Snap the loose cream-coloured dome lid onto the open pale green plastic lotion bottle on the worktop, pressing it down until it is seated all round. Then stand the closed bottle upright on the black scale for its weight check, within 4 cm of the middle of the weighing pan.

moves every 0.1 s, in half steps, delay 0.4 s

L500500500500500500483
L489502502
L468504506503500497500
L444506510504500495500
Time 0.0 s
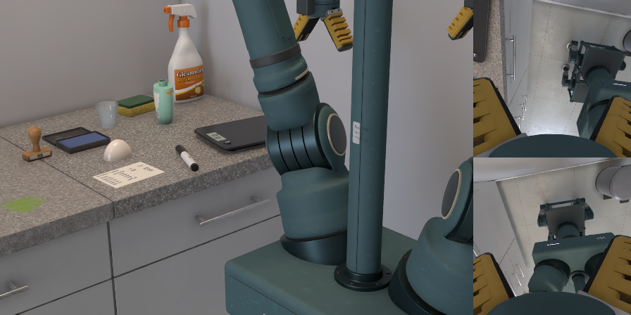C521 R606582596500600500564500424087e607528512 L538592646500600500564500423087e497528573

L423506514504500493500
L412510516506500494500
L401512519506500494500
L397514518506500494500
L397514518506500494500
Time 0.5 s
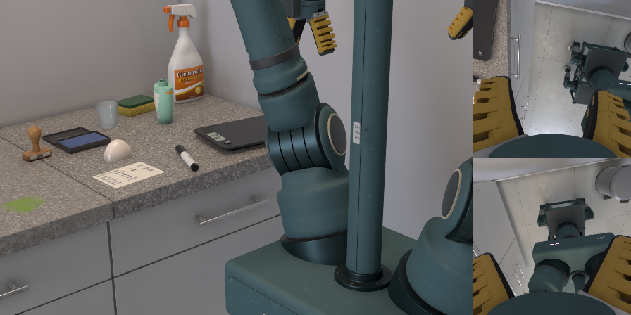C521 R606582596500600500564500424087e607528512 L530593647503600502564500423071e496528571

L397516518506500494500
L398518520506500494500
L395520521506500494500
L398522520506500496500
L399524518506500496500
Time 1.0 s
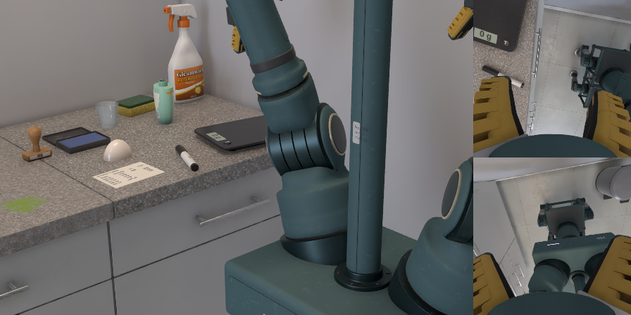C521 R606582596500600500564500424087e607528512 L503596652510599507564499423071e492529567

L399526518506500494500
L398528520506500494500
L402532519506500494500
L412532516506500494500e550510614
L421530515506500496500e563522636
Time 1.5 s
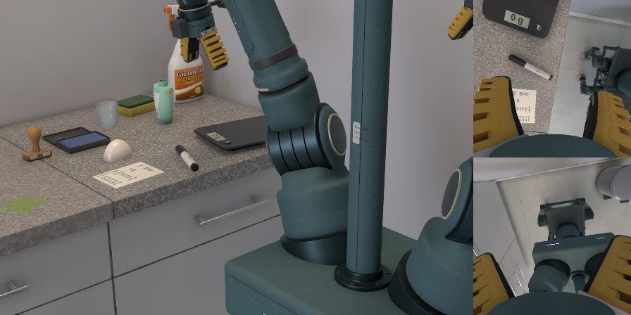C521 R606582596500600500564500424087e607528512 L476602658516598512564500423071e491530573

L425532516505498498500e543542633
L422540518506500496500e512562625
L416550516506500494500
L416558516506500494500
L419566515506500494500
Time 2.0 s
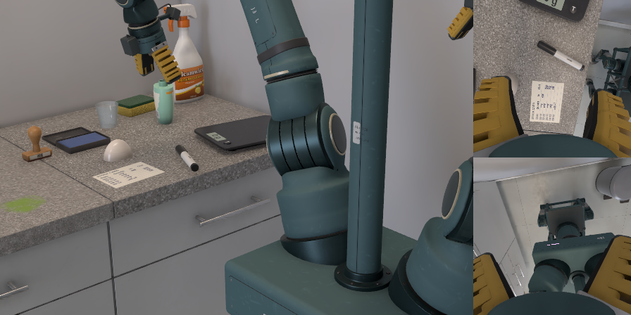C521 R606582596500600500564500424087e607528512 L452610662521596517564500423071e500533598

L430578512506500494500
L439588511506500494500
L457582509506498494500
L477570505506498494500
L491552501506500496500
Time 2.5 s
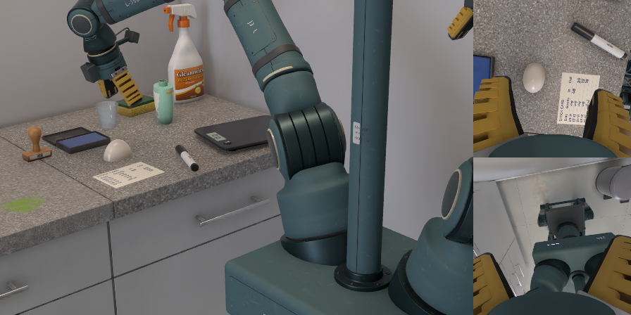C521 R606582596500600500564500424087e607528512 L430625667527594522564500423071e494553625

L497536501505500498500e490522509
L499518502
hold
hold
hold
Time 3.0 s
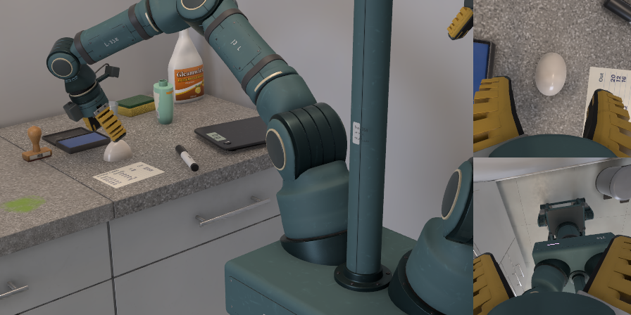C521 R606582596500600500564500424087e607528512 L422643668532591526564500423071e482569632

hold
L508514507
L516528514
L520540515
L518540515
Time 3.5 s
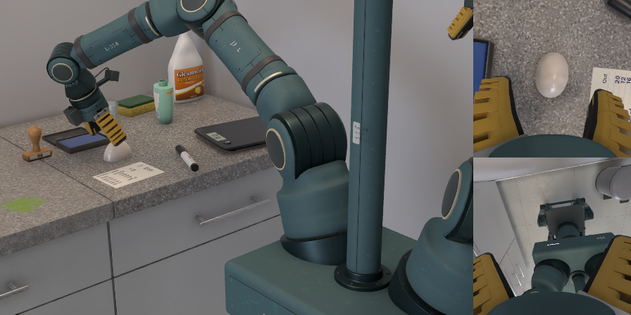C521 R606582596500600500564500424087e607528512 L422645668532591527564500423071e482570633

L513532511
L508522507
L503510503
hold
hold
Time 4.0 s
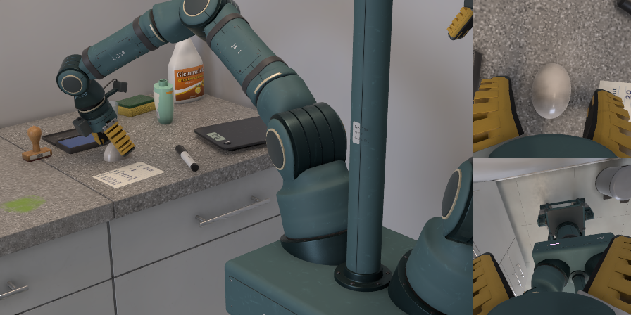C521 R606582596500600500564500424087e607528512 L426653672532591527564500423071e483573635

L500500500500500500467
L500500500
hold
hold
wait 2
L500500500500500500496
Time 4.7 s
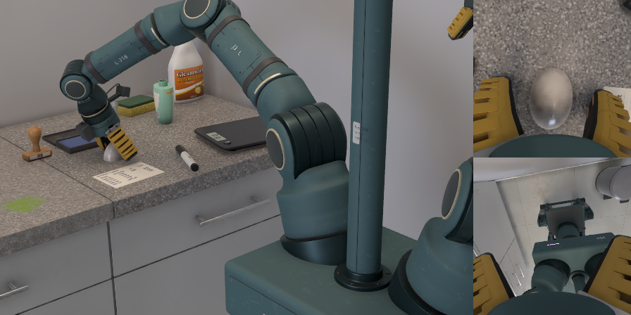C521 R606582596500600500564500424087e607528512 L427655672532591527564500423071e483574636

hold
hold
L500482500500494500500
L500460500500488500500
L501436504500478500500
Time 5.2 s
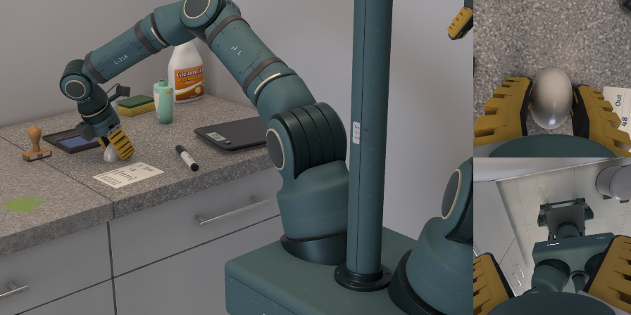C521 R606582596500600500564500424087e607528512 L427655672532591527564500423041e483574636

L503422510500468500500e528454486
L507408523500462500500
L512404538500462500500
L519416555498462499500
L523428574501462498500
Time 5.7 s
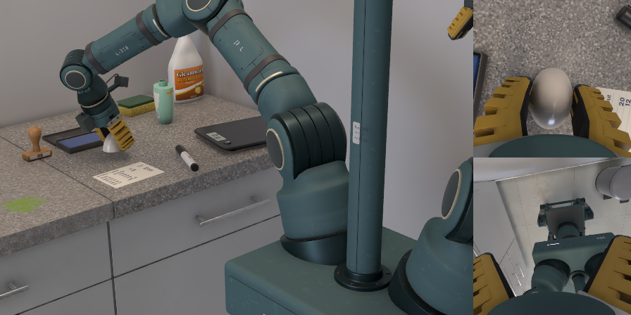C521 R606582596500600500564500424087e607528512 L427647673530591530571500429041e485568634

L528448590501462498500
L531464600500460500500e536510525
L533482602500460500500e537524534
L534494605500462500500e533536539
L533500602502462501500
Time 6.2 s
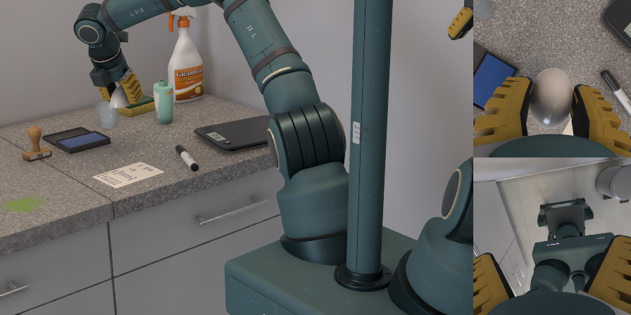C521 R606582596500600500564500424087e607528512 L431625684518591538591500458041e495557630

L535502603502462501500
L532502598502460501500
L529506588500462500500
L522508571500464500500
L515510549502472501500
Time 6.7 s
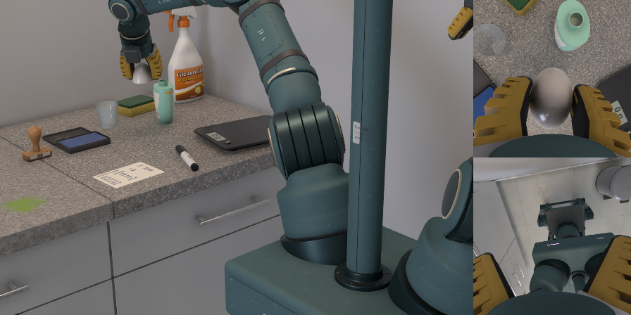C521 R606582596500600500564500424087e607528512 L439620711504591542600500492041e503564639

L509510530502482501500
L504510514500490500500
hold
hold
L500500500
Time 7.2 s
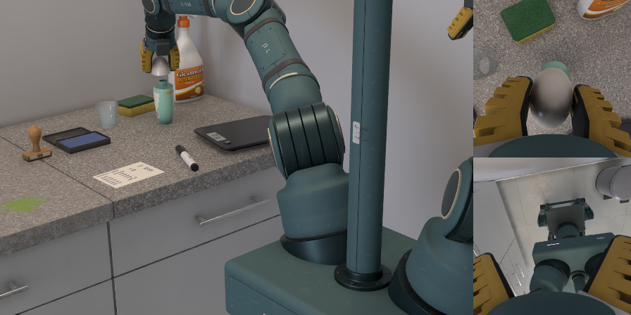C521 R606582596500600500564500424087e607528512 L447621732490591541597500524041e506578647

hold
L500502500
L500506500
L500510500500498500500
L500516500
